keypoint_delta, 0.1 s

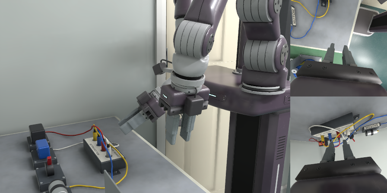R -65 315 798, -81 57 -17, 21 0 -98, 28. L 71 264 609, -10 98 19, 89 0 45, 28. Base. Camera 418, 0 27 96, 100 1 0

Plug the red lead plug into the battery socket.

R523475504501499502500500502 L500500500500500500500500500
